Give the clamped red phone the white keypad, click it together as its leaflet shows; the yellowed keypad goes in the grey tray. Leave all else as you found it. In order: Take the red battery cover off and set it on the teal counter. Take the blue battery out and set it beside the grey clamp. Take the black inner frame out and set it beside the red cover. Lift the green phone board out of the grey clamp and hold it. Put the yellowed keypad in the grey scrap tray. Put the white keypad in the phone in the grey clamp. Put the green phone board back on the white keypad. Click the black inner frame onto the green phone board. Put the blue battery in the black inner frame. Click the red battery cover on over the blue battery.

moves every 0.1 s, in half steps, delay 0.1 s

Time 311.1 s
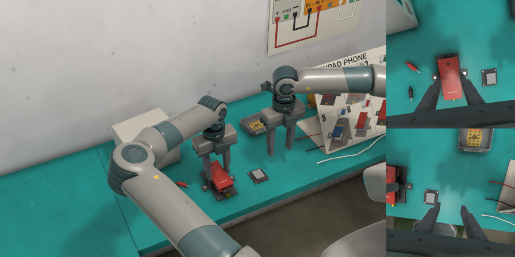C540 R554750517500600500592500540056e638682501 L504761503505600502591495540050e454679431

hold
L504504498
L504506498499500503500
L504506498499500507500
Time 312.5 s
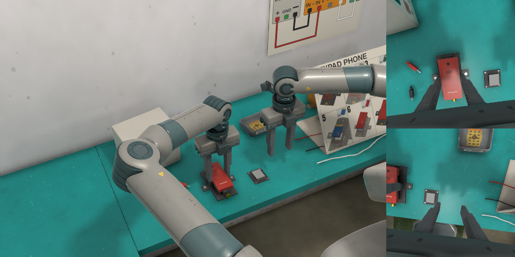C540 R554750516500600500592500540056e638682501 L504762503500600500592500540050e457679434

hold
hold
L499520498
hold
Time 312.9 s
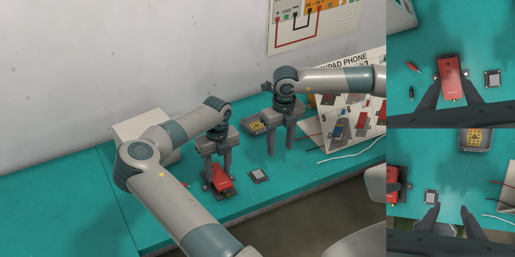C540 R554750516500600500592500540056e638682501 L504763503500600500592500540050e457679434

L501514497e504500505
L501508497
L501504497
L501500497
L501498497
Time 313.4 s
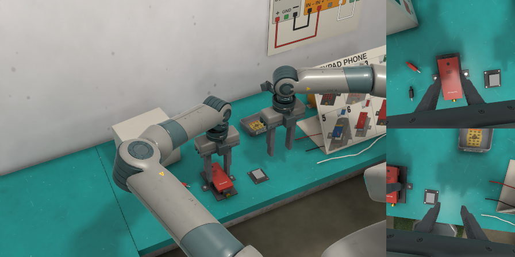C540 R554750516500600500592500540056e637682501 L504763503500600500592500540050e457679434

hold
hold
hold
hold
L502498499500500500529
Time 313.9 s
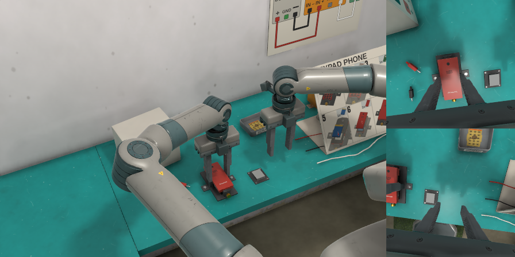C540 R554750517500600500592500540056e638682501 L504763503500600500592500540050e457678434

hold
hold
hold
L499494498
L499478498
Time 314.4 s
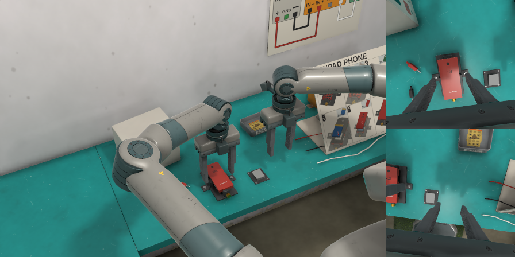C540 R554750516500600500592500540056e638682501 L504762503500600500592500540079e457678434

L502450495
L505420491
L508400480e504446485
L512390470e503436479
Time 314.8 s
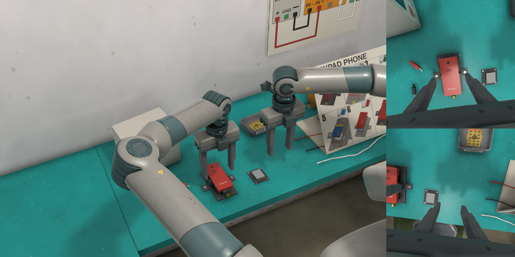C540 R554750517500600500592500540056e638682501 L504756502500600500592500540079e457675433

L516400463e502438477
L517420463
L512446470
L508472480
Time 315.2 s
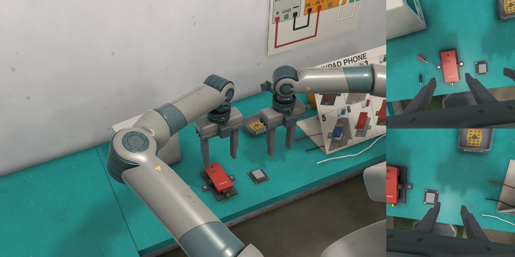C540 R554750516500600500592500540056e638682501 L506740498500600500592500540079e456666429

hold
hold
hold
hold
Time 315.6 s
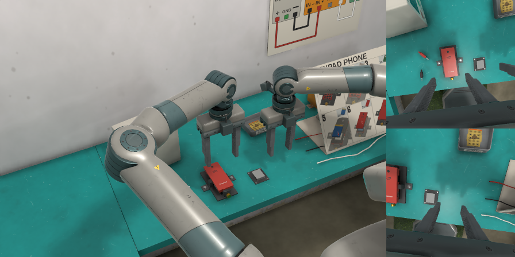C540 R554750517500600500592500540056e638682501 L507737496500600500592500540079e456664427

hold
hold
hold
hold
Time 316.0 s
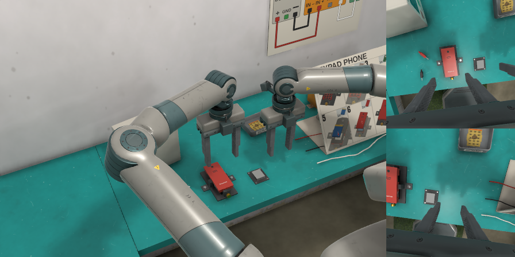C540 R554750516500600500592500540056e638682501 L507737496500600500592500540079e456664427

hold
hold
hold
hold
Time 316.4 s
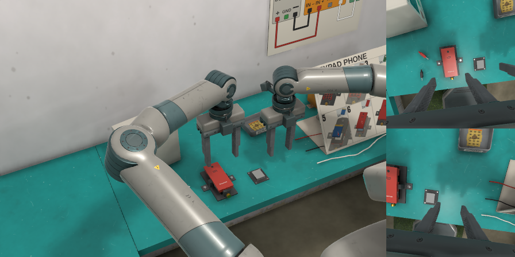C540 R554750516500600500592500540056e638682501 L507737496500600500592500540079e456664427

done
